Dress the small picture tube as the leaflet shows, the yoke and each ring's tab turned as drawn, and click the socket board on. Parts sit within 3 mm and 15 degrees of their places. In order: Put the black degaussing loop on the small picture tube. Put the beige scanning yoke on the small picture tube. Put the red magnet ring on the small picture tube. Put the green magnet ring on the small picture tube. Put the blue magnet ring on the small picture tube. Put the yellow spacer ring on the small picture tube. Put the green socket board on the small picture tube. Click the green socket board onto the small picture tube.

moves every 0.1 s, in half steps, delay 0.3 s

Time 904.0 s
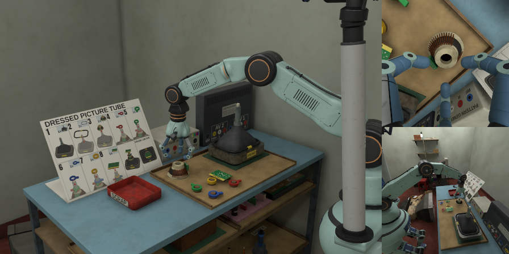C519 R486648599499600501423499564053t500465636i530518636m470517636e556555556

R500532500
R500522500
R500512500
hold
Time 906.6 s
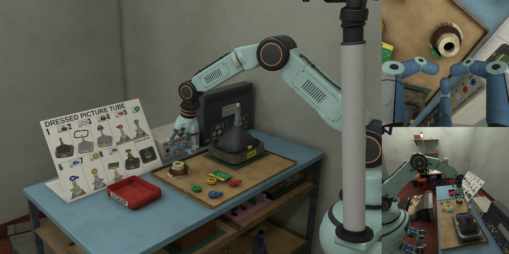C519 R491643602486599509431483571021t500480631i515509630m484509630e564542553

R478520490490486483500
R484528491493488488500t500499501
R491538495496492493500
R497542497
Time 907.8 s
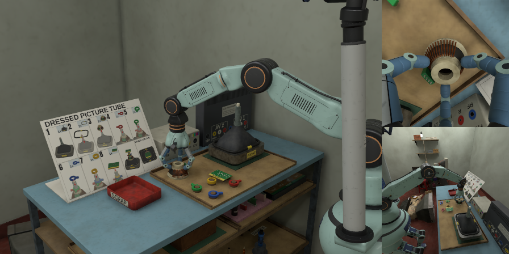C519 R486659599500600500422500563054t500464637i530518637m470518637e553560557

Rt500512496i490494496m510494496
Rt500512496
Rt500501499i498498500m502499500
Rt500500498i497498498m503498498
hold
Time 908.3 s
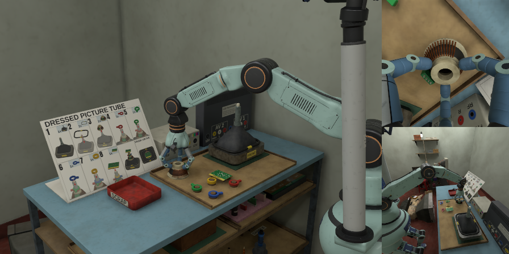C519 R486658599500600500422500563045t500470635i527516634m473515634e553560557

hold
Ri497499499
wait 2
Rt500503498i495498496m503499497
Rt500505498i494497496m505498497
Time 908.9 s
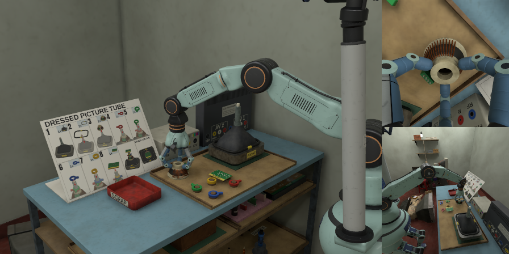C519 R486658599500600500422500563045t500469634i527515634m473515634e553560557

Rt500507497i492495496m507496496
Rt500507498m507496497
Ri492495497m508495497
Rt500507497i492495496m508495496
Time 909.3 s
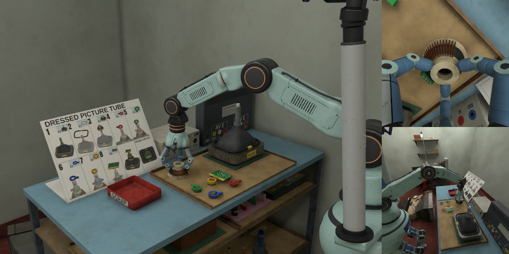C519 R486659599500600500422500563040t500471633i524514632m476514632e553560557

R500498500i491494496m509494496
Rt500508496i490494495m509494495
Rm510493495
Rt500509496i489493494m511493494
hold
R500496500t500510495i488492493m512492493
hold
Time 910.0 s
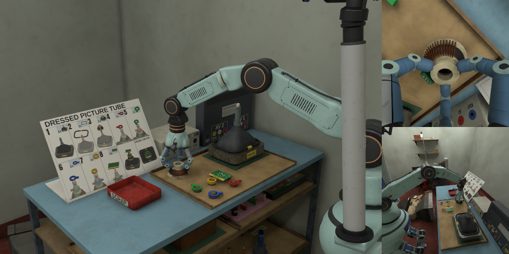C519 R486659599500600500422500563038t500472633i523514632m477513632e553560557

R500494500t500511494i487492492m513492492
R500490500
R500488500t500512493i486491491m515491491
R500486500
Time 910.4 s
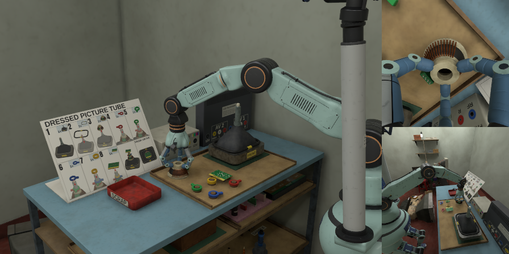C519 R486658599500600500422500563038t500472633i523514632m477513632e553560557

R500486500t500513493i485490491m516490490
Rt500514493i484489490
Rm517490489
Rt500515492i483488489m518489488
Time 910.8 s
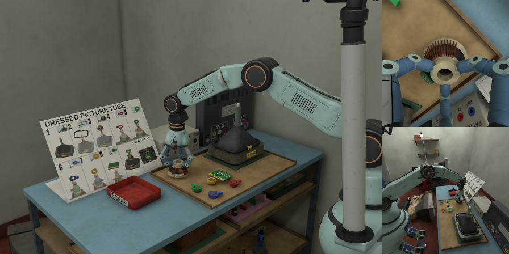C519 R486656599500600500422500563038t500472632i523514632m477513632e554559557

hold
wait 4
R504478501
R509454505503504503500
R522434511510514517500
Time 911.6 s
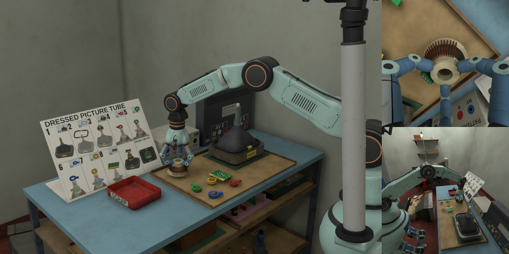C519 R486655599500600500422500563037t500472633i523514632m477513632e554559557

R535428514518524532500
R544428515521532542500
R546436515521536543500
R545436517517540542500
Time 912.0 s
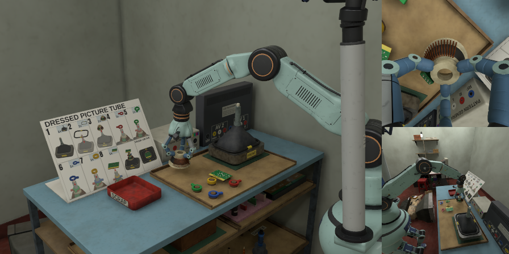C519 R489645601491599506427490568037t500472633i523514632m477513632e558550555

R546430522511544541500
R553418526499550531500
R558408529486554519500
R558412531474554503500
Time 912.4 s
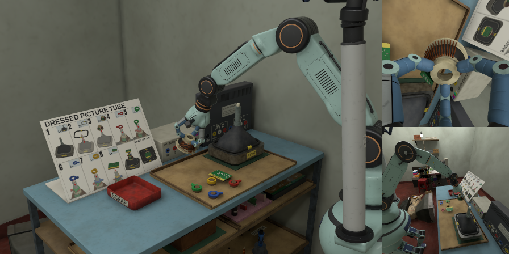C519 R498631605465590526457459581037t500472633i523514632m477513632e576528547

R551422531467550491500
R543432531463544477500
R540440528459540469500
R542446529462534466500
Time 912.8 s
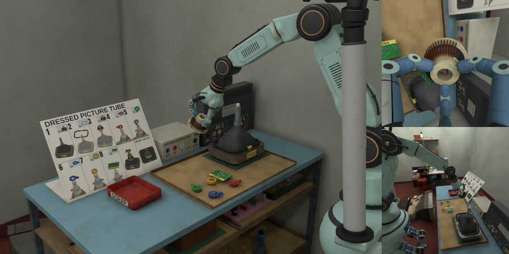C519 R510612611466589530496467594037t500472633i523514632m477513632e589518542

R544450529466528467500
R541460524476518476500
R534472518487508488500
R520484510
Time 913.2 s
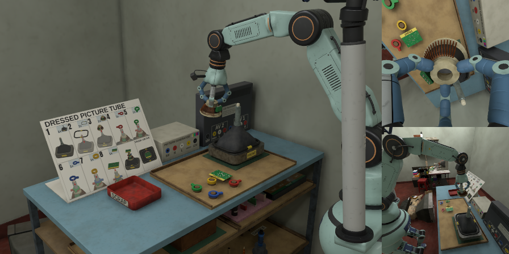C519 R521599616492599509520493598037t500472633i523514632m477513632e586522548

hold
R500500500
hold
Rt500516491i483487489
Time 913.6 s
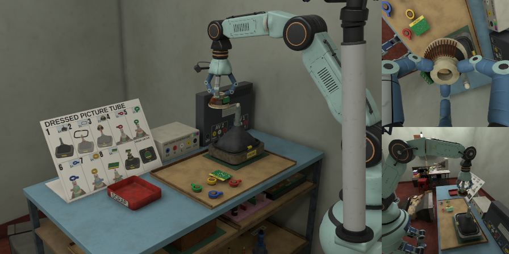C519 R527594619500600500526500597037t500472633i523514632m477513632e584527555

hold
R508498509
R524500526
R541500545
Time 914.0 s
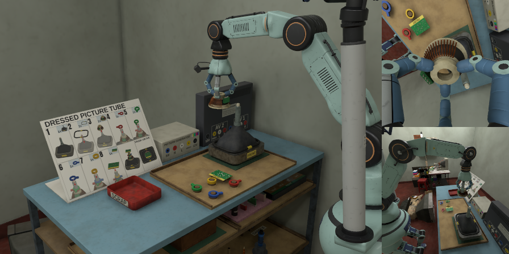C519 R527595619500600500526500597037t500472633i523514632m477513632e584527555

R556500560
R562500566
R564500568
R558506560
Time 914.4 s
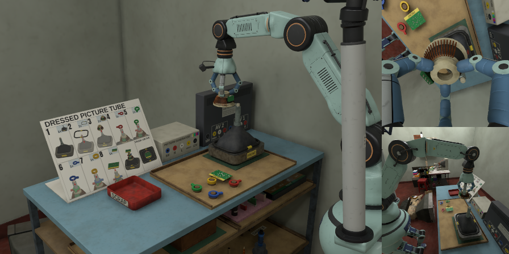C519 R533595626500600500526500597037t500472633i523514632m477513632e586528557

R543518546
R526532526
R512546510
R501550502
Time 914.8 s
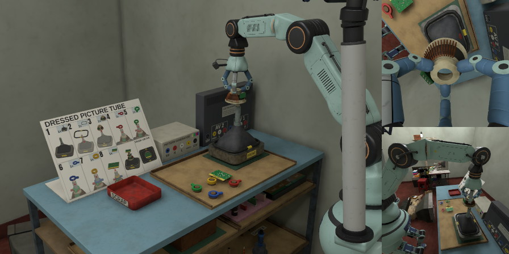C519 R546596640500600500526500597037t500472633i523514632m477513632e589531564

R498552499
R499546498
R501534498
R500532500
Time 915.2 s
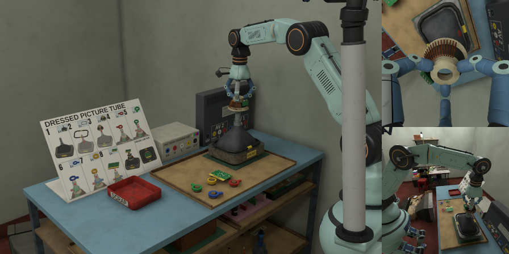C519 R549606642500600500526500597037t500472633i523514632m477513632e590533567

R500540500
R500548500
R501556498
R500552500
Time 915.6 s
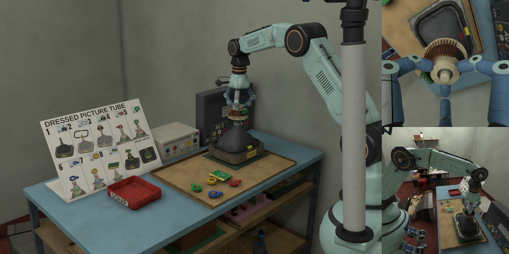C519 R549615642500600500526500597037t500472633i523514632m477513632e589534568

R500540500
R500524500
hold
hold
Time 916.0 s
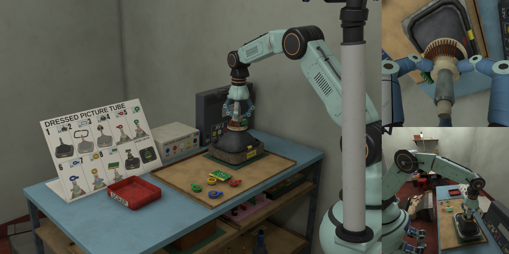C519 R548627642500600500526500597037t500472633i523514632m477513632e588537570

hold
R502500501t500512493i487490493m514491492
Rt500504498i495496498m505497498
R501498498t500499500i501500500m499500500
Rt500497500i502502500m497501500
Rt500495501i504502501m496502500
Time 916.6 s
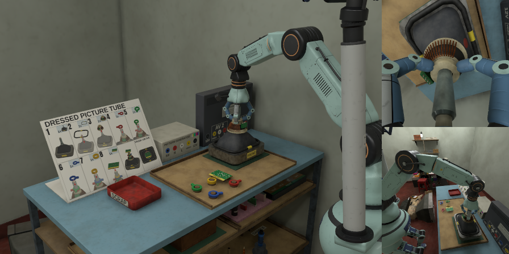C519 R549629642500600500526500597037t500472633i523514632m477513632e588538570

Rt500492504i507504504m493504504
Rt500496503i506503504
Ri503501503m497502503
Rt500501500
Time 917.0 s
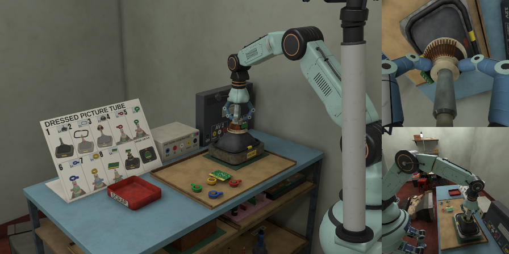C519 R549629642500600500526500597044t500469633i525515633m474515633e588537570

hold
hold
Rt500499501
hold
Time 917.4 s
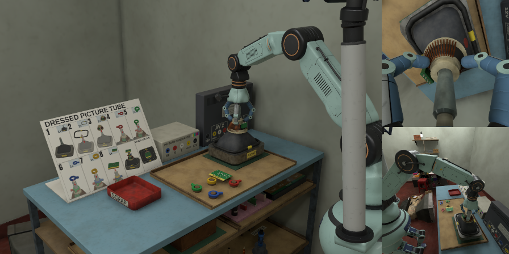C519 R549628642500600500526500597055t500465636i531518637m469518636e588537570

hold
R500474500t500505496i496498496m504498496
R499444502t500505498i495497498m506497498
R500418500500496500500t500501499i497498497m503498497
R501404498500490500500t500502499i498499499m502499499
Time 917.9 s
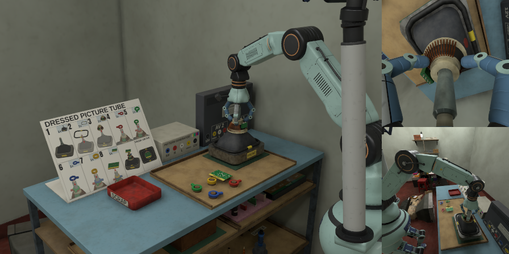C519 R549628642500600500526500597054t500464637i531517637m469518636e588537570

R498414485500484500500t500506498i491495495m509495495
R495436467501480502500t500501498i500500498m500500499
R491468445510476507500t500499500i503502500
R489498430521472512500t500497500m495503502
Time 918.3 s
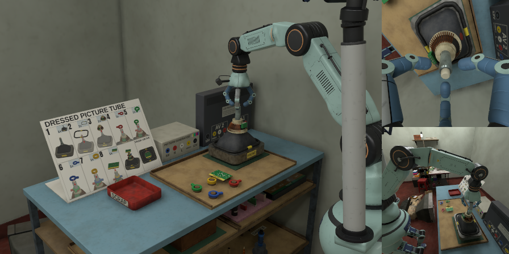C519 R549610642500600501521499598044t500469634i526515633m474515633e589533567

R489526422532468518500t500499500
R490546418541466522500
R493558417541466522500
R491568414540462520500
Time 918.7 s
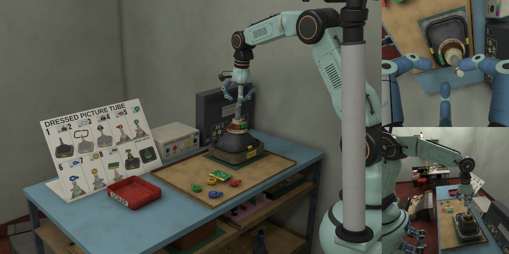C519 R546605630492599512502488599045t500469633i527515632m474515632e594522554

R490576414526460510500
R487580415514458496500
R486582417502458486500
R486580419492460479500
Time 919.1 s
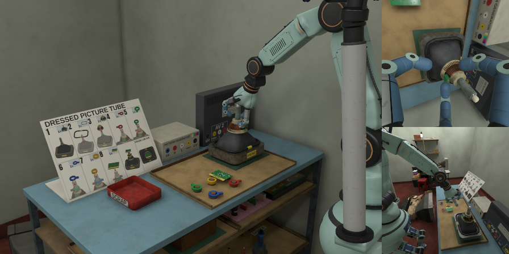C519 R543618612472589536479458588046t500469633i527516633m473516633e603511536

R485576423480462467500
R485570431472464461500
R485564437468472460500
R485562437471478464500
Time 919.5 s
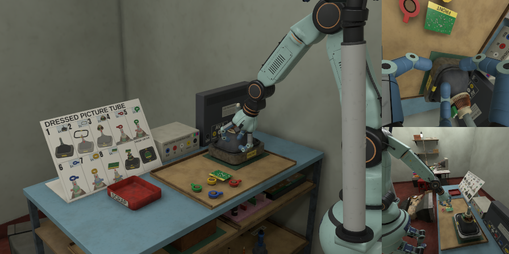C519 R540636594474593526448463577046t500469633i527516633m473516633e599513536

R490550449481488478500
R494534465490496491500
R497518480497498497500
hold
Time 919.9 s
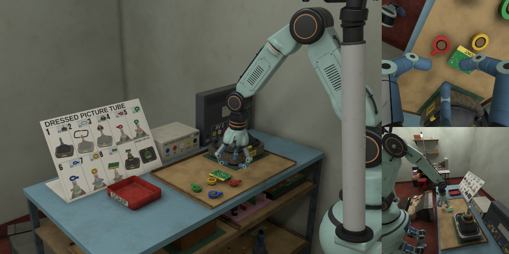C519 R537650579497600503428496569046t500469633i527516633m473516633e585521543

hold
hold
R504518501
R504538499498502501500
R504546499
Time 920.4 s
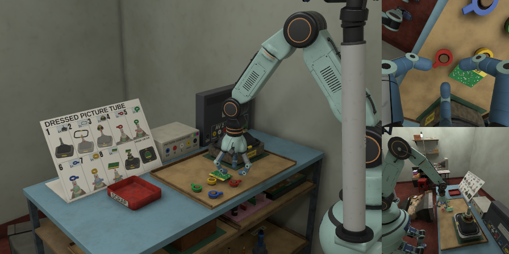C519 R537654575500600500427500568046t500469633i527516633m473516633e581523544

R502544499
R501536498
R500526500
R500514500
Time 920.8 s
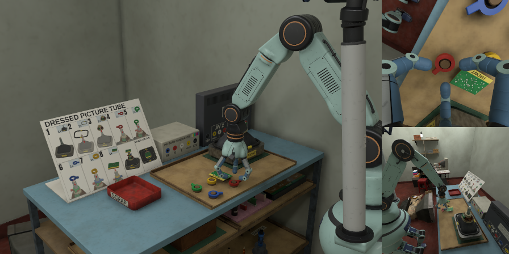C519 R537660575500600499427500569046t500469633i527516633m473516633e578527547

hold
R500500500
hold
Rt500504500i495497500m505497500
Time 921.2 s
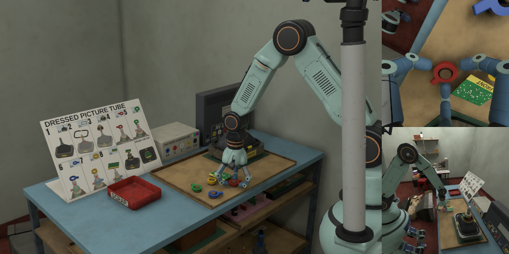C519 R537666575499600499427500569046t500469633i527516633m473516633e575530550

Rt500511500i490494500m509494500
Rt500506500m505497500
Rt500504500i496497500m505497500
Rt500500499i498499498m503498498
Rt500503497i496497496m506497496
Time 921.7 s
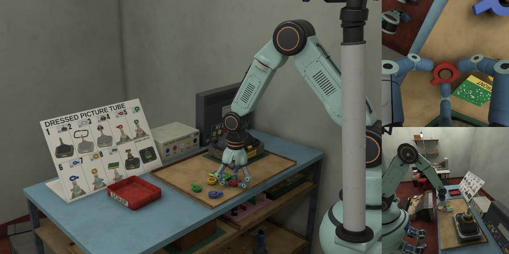C519 R537666575499600499427500569037t500474633i523513633m477513633e575530550

Rt500505496i492496494m508496494
Ri493496496
Rm507496497
hold
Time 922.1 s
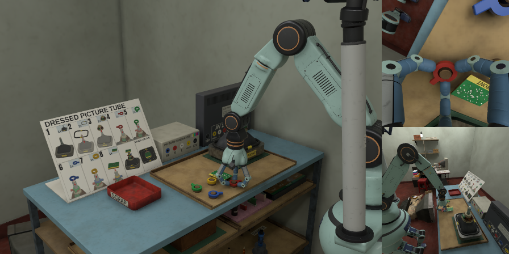C519 R537666575499600499427500569033t500475633i521512633m479512633e575530549

R500498500t500504498
R499484502
R501466504502502501500
R503448518503512503500
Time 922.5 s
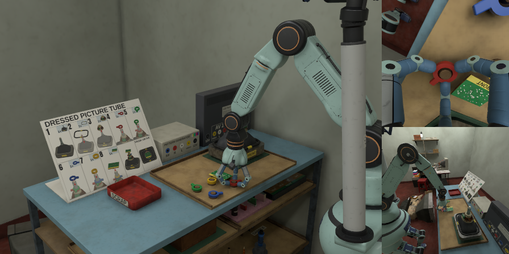C519 R537666575499600499427500569032t500476632i521512632m479512632e575530550

R506438531506524508500
R506442537509540513500
R508452538511554518500
R508460538512560522500
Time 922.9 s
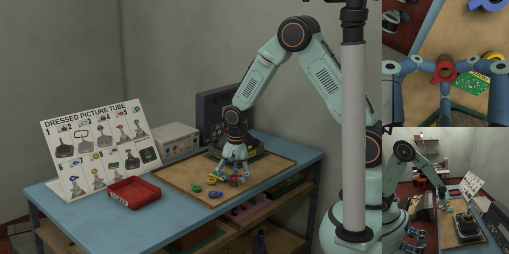C519 R538660577498600501430498571032t500475632i521512632m479511633e579526547

R506466535510560524500
R505466535506560523500
R505466533505560524500
R507466533504560524500
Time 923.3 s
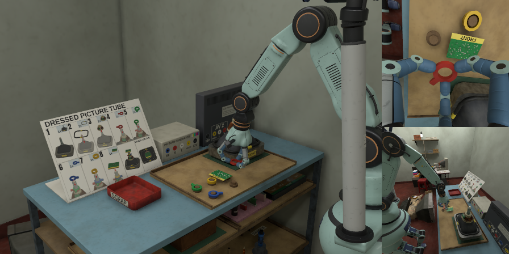C519 R539648585487599511462485591032t500475632i521512632m479511633e588519543

R507466533500560523500
R506464537494560521500
R506464537490562520500
R504464537489562518500
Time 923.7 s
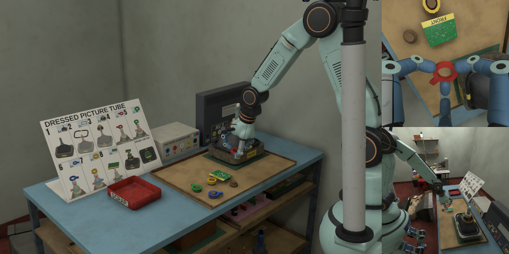C519 R540641593477595523509479597032t500475632i521512632m479511633e595515540

R504464537487560515500
R504464537485560515500
R506464537485562515500
R505464539485562515500
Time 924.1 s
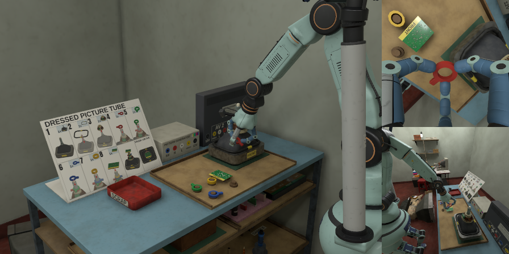C519 R541633601475593528555490583032t500475632i521512632m479511633e599514538

R505464539483562514500
R504466537479560508500m507496496
R504466537476560504500
R503466538475560499500
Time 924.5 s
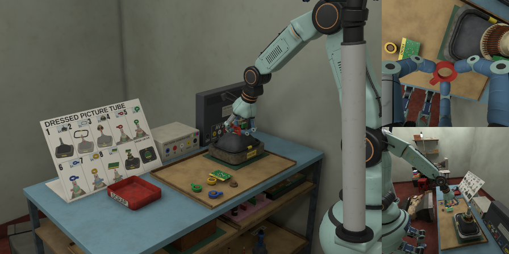C519 R543625609477593529586506550032t500475632i521512632m479511633e600513538

R503466540476560497500
R505468541476560495500
R505468541477560493500
R503466547478556489500
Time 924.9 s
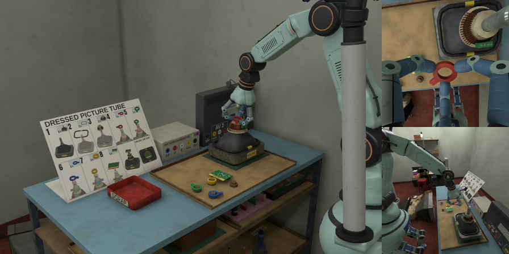C519 R544617617485597521599515505032t500475632i521512632m479511632e598515543

R505462554481550488500
R506466550486534492500
R505474539493518496500
R504486522
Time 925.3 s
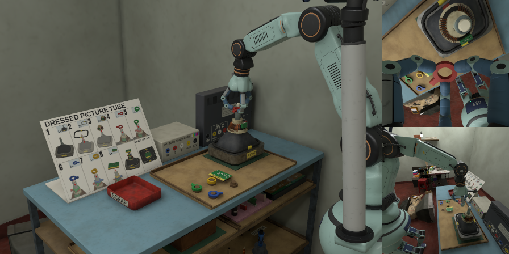C519 R546610626496600508591507460032t500475632i521512632m479511632e594521552

hold
R500500500500500500500
hold
hold
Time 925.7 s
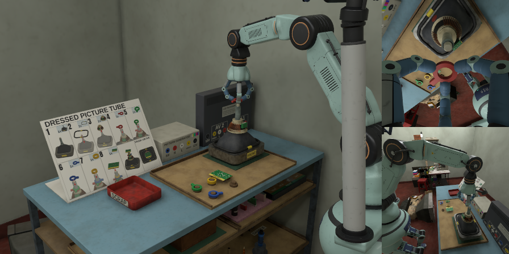C519 R547604634500600501583500444032t500475632i521512632m479511632e591528561

R503504520
R508508538
R508524538498500501500
R505538526
R501538511
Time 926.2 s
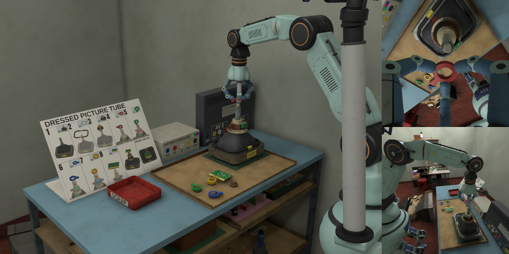C519 R547604636500600501583500444032t500475632i521512632m479511632e591529562

R501530502
R500530500
R500534500
R500544500
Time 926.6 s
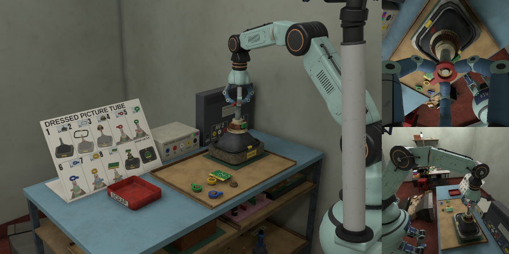C519 R548611642500600499583500444032t500475632i521512632m479511632e590533567

R501552498
R501546498
R500532500t500504499m507495495
R500516500
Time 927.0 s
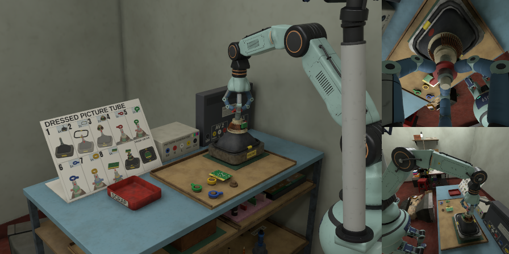C519 R548619642500600500583500444032t500475632i521512632m479511632e589535568

hold
hold
Rt500502499i497498499m503498499
R500498500t500500499i499500500m500500501
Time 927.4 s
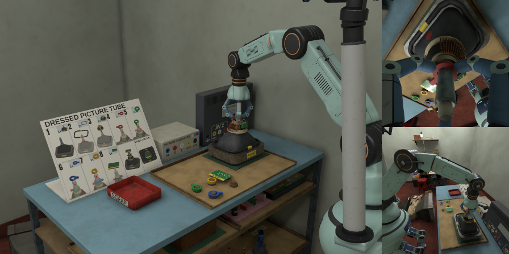C519 R548626642500600500583500444032t500475632i521511632m480511632e588537570

Rt500498500i502501500m498501500
Rt500496500i503502500m497502500
Rt500495500i505503500m495503499
Ri504503500m495503500
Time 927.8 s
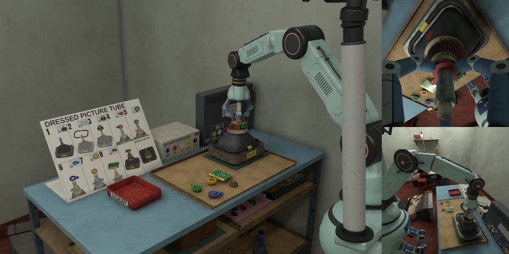C519 R549626642500600500583500444033t500474633i521511632m479511632e588536570

Rm497503500
hold
hold
hold
